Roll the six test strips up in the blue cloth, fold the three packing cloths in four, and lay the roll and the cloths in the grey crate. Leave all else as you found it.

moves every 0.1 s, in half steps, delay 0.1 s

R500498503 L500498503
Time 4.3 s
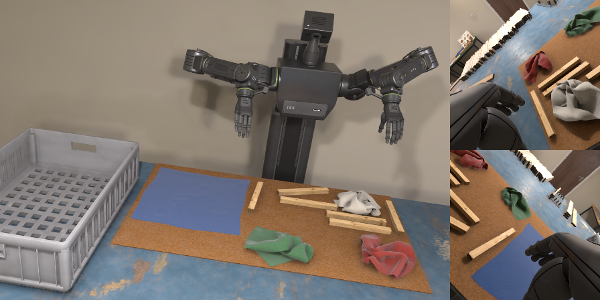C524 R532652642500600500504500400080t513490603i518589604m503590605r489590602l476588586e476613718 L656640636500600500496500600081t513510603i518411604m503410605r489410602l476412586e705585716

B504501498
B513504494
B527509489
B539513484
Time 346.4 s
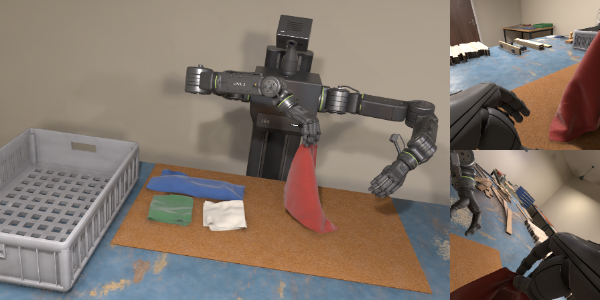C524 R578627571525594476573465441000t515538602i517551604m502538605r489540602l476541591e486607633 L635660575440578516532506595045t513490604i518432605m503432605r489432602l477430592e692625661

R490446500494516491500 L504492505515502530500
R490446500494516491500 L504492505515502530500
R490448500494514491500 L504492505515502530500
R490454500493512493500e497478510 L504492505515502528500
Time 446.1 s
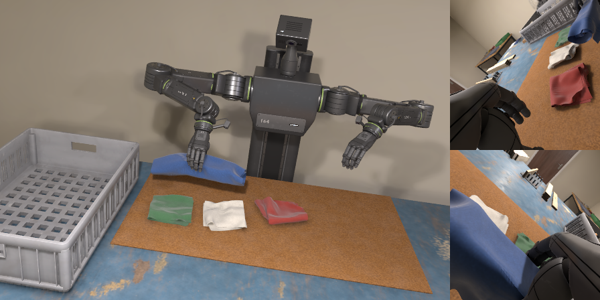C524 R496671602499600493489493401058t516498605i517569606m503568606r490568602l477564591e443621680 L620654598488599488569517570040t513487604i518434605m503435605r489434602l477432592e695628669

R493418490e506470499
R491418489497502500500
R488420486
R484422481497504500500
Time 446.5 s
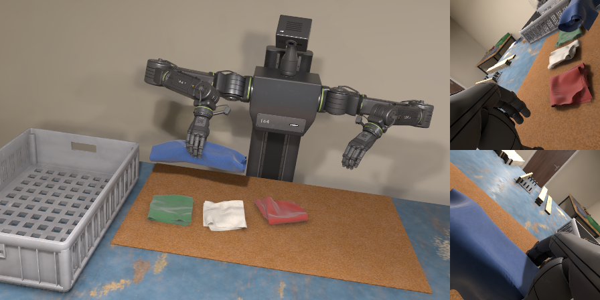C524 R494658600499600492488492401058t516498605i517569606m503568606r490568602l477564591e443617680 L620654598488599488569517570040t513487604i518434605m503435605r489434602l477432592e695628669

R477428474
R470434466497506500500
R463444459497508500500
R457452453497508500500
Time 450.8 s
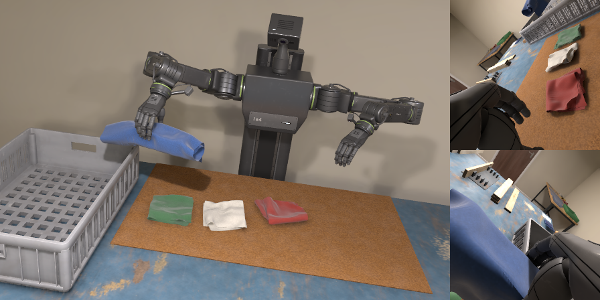C524 R459632565497599490471489405058t516498605i517569606m503568606r490568602l477564591e445607663 L614654602488598488567517572040t513487604i518434605m503435605r489434602l477432592e687627676

B498491504
B498492504
B498493503
B498494503
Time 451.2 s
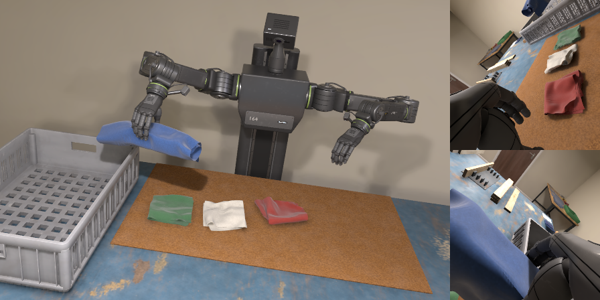C524 R457633564497599490473489404058t516498605i517569606m503568606r490568602l477564591e442607662 L611654603488599488566517573040t513487604i518434605m503435605r489434602l477432592e684627678

B499495502
B499496502
hold
hold
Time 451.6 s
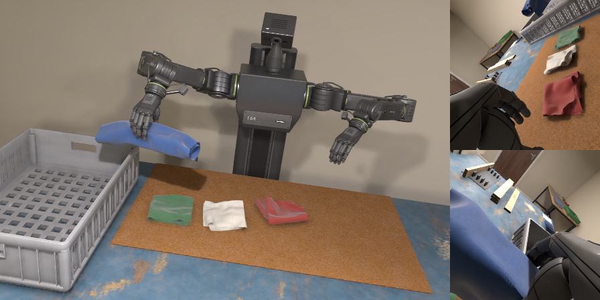C524 R456633564497599490473489404058t516498605i517569606m503568606r490568602l477564591e440607662 L610654605488599488566517574040t513487604i518434605m503435605r489434602l477432592e682627680

B500499500
B500498501
B499496502
B499494503
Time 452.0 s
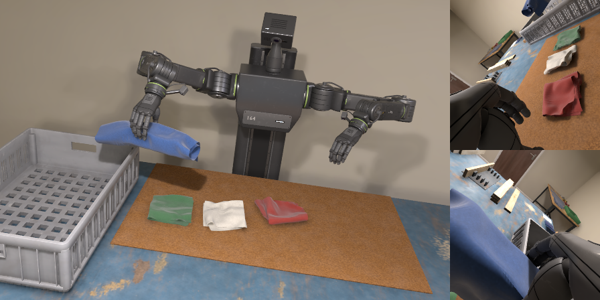C524 R456632564497599490473489404058t516498605i517569606m503568606r490568602l477564591e440607662 L610654605488599488565517574040t513487604i518434605m503435605r489434602l477432592e682627680

B498493503
B498492503
B498491504
B498490504
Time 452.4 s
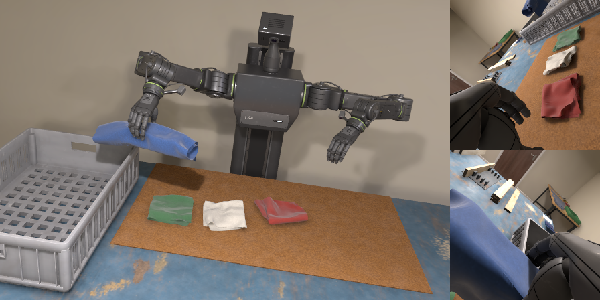C524 R455633564497599490474489404058t516498605i517569606m503568606r490568602l477564591e438607662 L608654606488599487565517574040t513487604i518434605m503435605r489434602l477432592e679627682

B498490505
B498489505
B498489505
B497489504
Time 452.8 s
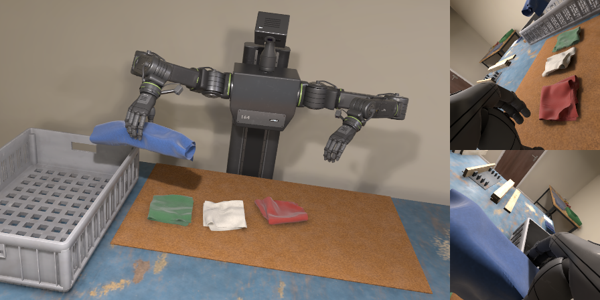C524 R453633564497599490476489404058t516498605i517569606m503568606r490568602l477564591e434607661 L605654608488599487564517575040t513487604i518434605m503435605r489434602l477432592e676627684

B497490504
B498490505
B498491504
B498492504
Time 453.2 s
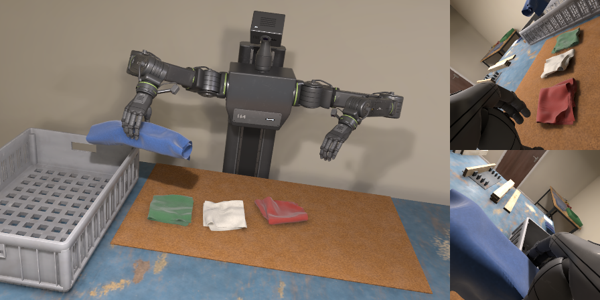C524 R450632564497599490477489403058t516498605i517569606m503568606r490568602l477564591e431607661 L602654609489599487563517576040t513487604i518434605m503435605r489434602l477432592e672627687

B498493503
B499494503
B499495502
hold
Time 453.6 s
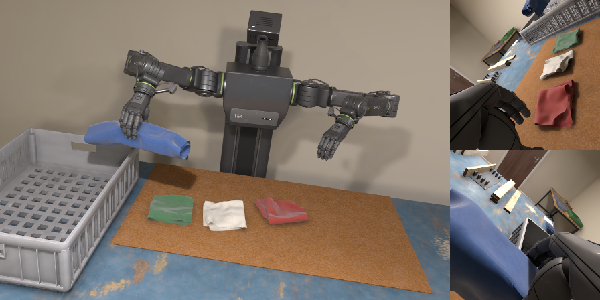C524 R449633563497599490478489403058t516498605i517569606m503568606r490568602l477564591e428607660 L600654611489599487562517576040t513487604i518434605m503435605r489434602l477432592e669627689

B500498501
hold
B500499501
B499498501
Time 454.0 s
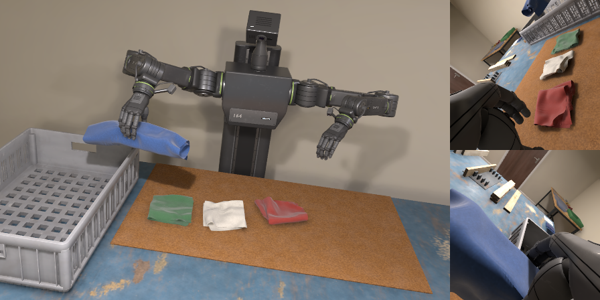C524 R448633563497599490478489403058t516498605i517569606m503568606r490568602l477564591e427607660 L600654611489599487562517577040t513487604i518434605m503435605r489434602l477432592e668627689

B499495502
B498494502
B498493503
B498492504
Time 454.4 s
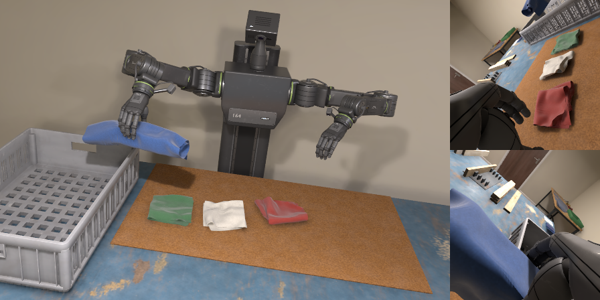C524 R448632563497599490478489403058t516498605i517569606m503568606r490568602l477564591e426607660 L599654612489598487562517577040t513487604i518434605m503435605r489434602l477432592e667627690

B498491504
B498490504
B498490504
B498489505
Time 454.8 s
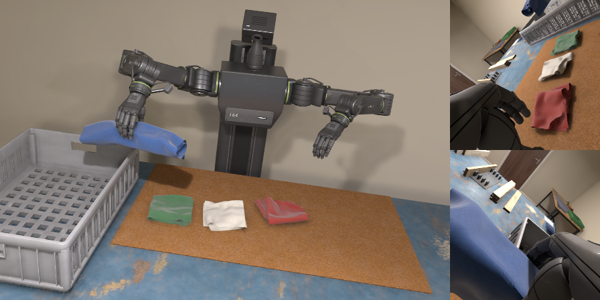C524 R446633563497599490479489403058t516498605i517569606m503568606r490568602l477564591e423607659 L596654613489599487561517578040t513487604i518434605m503435605r489434602l477432592e664627693

B497489505
B497489505
B498490505
B498491504
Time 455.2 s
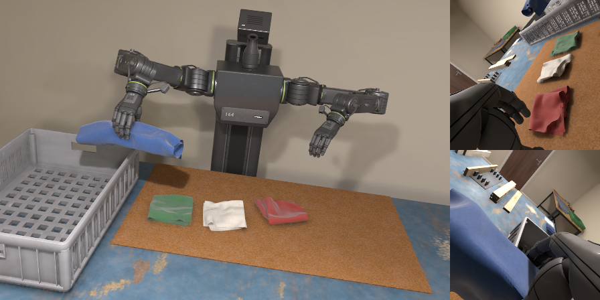C524 R443633563498599490481489402058t516498605i517569606m503568606r490568602l477564591e420607659 L593654615489599487560517578040t513487604i518434605m503435605r489434602l477432592e659627695

B498491504
B498492503
B499493503
B499495503
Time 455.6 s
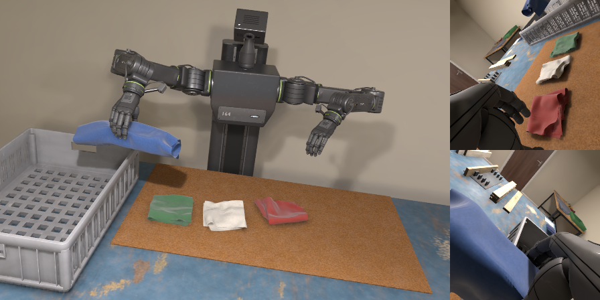C524 R442633562498599490482489402058t516498605i517569606m503568606r490568602l477564591e417607658 L591654616489599487559517579040t513487604i518434605m503435605r489434602l477432592e656627697

B499496502
B499497501
hold
hold
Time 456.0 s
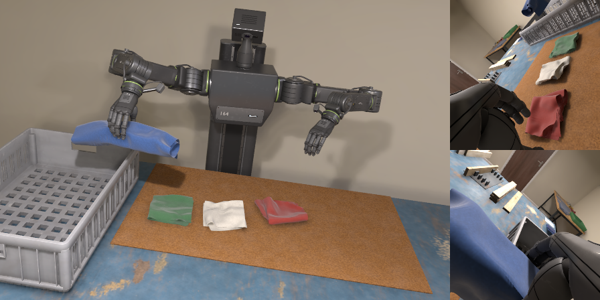C524 R441633562498599490482489402058t516498605i517569606m503568606r490568602l477564591e415607658 L590654617489599487558517579040t513487604i518434605m503435605r489434602l477432592e654627698

B500498501
B499496502
B499495503
B498494503
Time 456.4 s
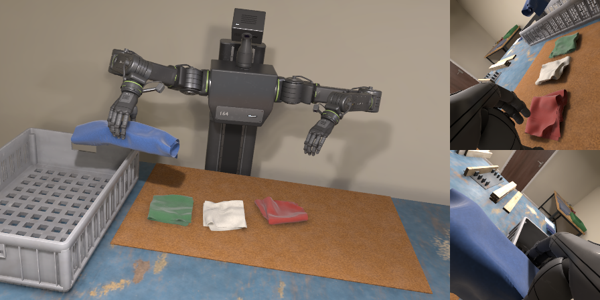C524 R441632562498599490483489402058t516498605i517569606m503568606r490568602l477564591e415607658 L589654617489599487558517580040t513487604i518434605m503435605r489434602l477432592e654627699

B498493503
B498492503
B498491504
B498490505
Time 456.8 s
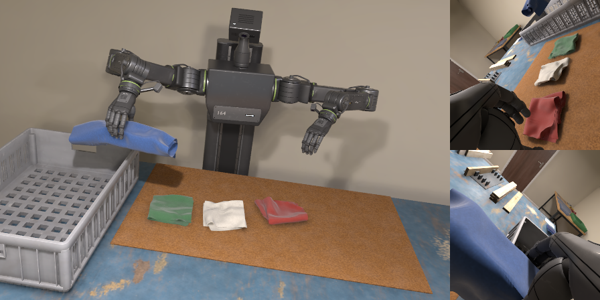C524 R439632562498599489484489402058t516498605i517569606m503568606r490568602l477564591e412607657 L587654618489599486557517580040t513487604i518434605m503435605r489434602l477432592e651627700

B498489505
B498489505
B498489505
B497490505
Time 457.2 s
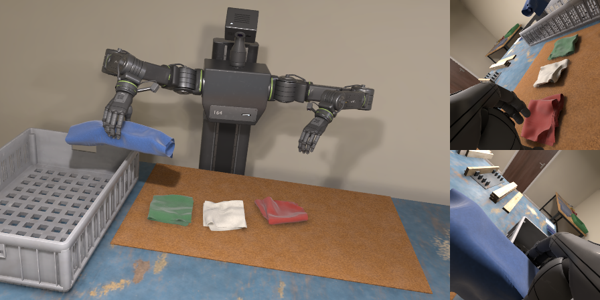C524 R437633561498599490485489402058t516498605i517569606m503568606r490568602l477564591e409607656 L584654619490599486556517581040t513487604i518434605m503435605r489434602l477432592e647627703

B497490504
B498490504
B499491504
B498492503
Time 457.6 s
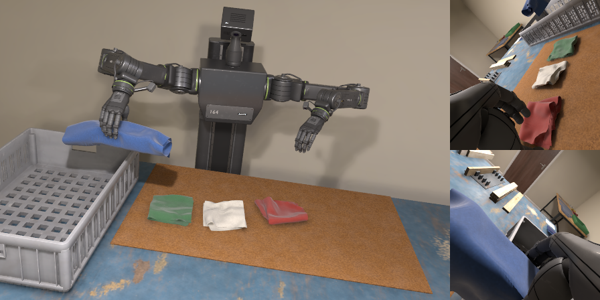C524 R435632561498599489486489402058t516498605i517569606m503568606r490568602l477564591e406607655 L582654621490598486555517582040t513487604i518434605m503435605r489434602l477432592e643627705

B498494503
B499495502
B499496502
hold
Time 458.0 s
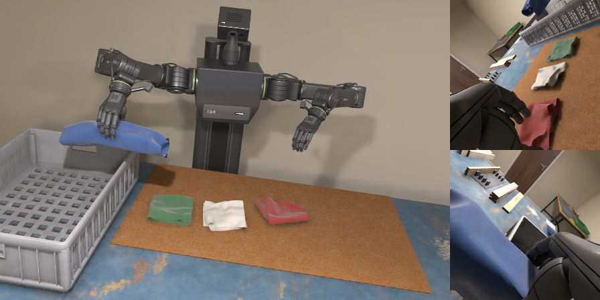C524 R433633560498599489487489401058t516498605i517569606m503568606r490568602l477564591e403607655 L579654622490599486555517582040t513487604i518434605m503435605r489434602l477432592e640627707

hold
B500499500
B500498501
B499496502
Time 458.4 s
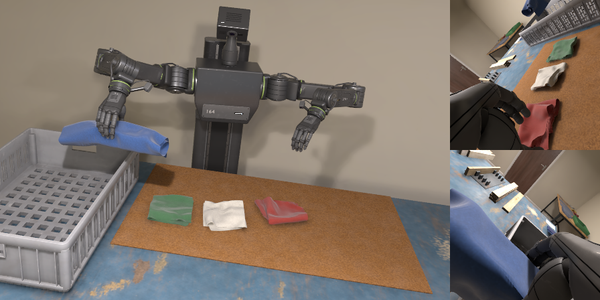C524 R433633560498599489487489401058t516498605i517569606m503568606r490568602l477564591e403607655 L579654622490599486554517582040t513487604i518434605m503435605r489434602l477432592e640627707

B499495503
B499493503
B499493503
B498492503
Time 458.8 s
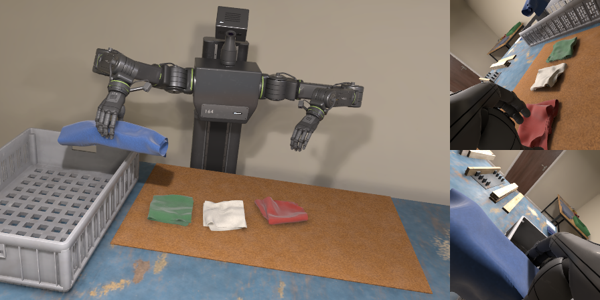C524 R432632560498599489488489401058t516498605i517569606m503568606r490568602l477564591e401607654 L578654623490599486554517583040t513487604i518434605m503435605r489434602l477432592e638627708

B497491504
B497490505
B498489505
B498489505
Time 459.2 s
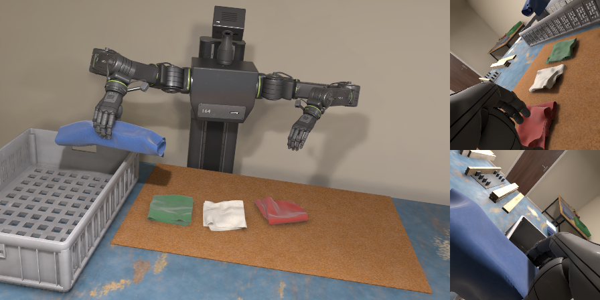C524 R430632560499599489489489401058t516498605i517569606m503568606r490568602l477564591e398607654 L575654624490599486553517583040t513487604i518434605m503435605r489434602l477432592e634627710

B498489505
B497490505
B498490504
B498490504
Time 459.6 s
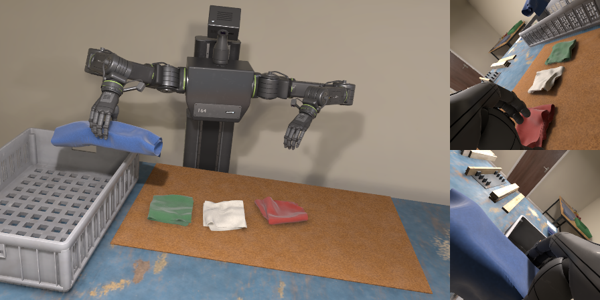C524 R428633559499599490490489401058t516498605i517569606m503568606r490568602l477564591e395607652 L572654625490599486552517584040t513487604i518434605m503435605r489434602l477432592e630627712

B498491504
B498492504
B498494503
B499495502
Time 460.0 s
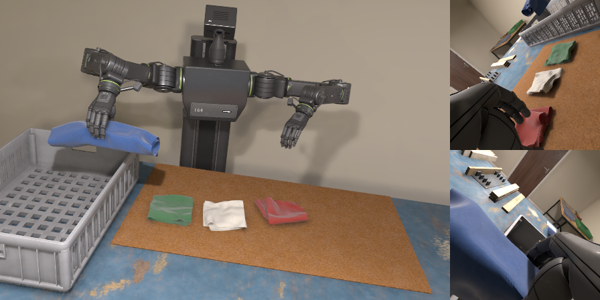C524 R426633558499599489492489401058t516498605i517569606m503568606r490568602l477564591e392607651 L569654626491599486551517584040t513487604i518434605m503435605r489434602l477432592e626627714

B499496501
hold
B500499501
B500499501
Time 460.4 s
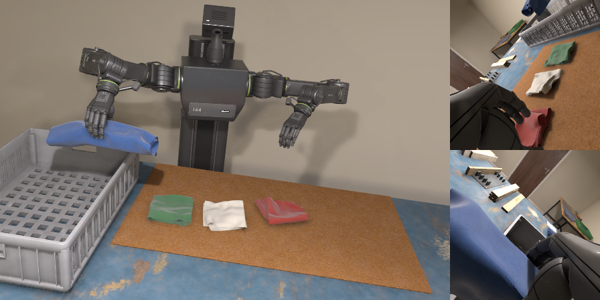C524 R425633558499599489492489401058t516498605i517569606m503568606r490568602l477564591e391607651 L568654627491599486550517585040t513487604i518434605m503435605r489434602l477432592e625627714

B500498501
B499496501
B499495502
B498494503
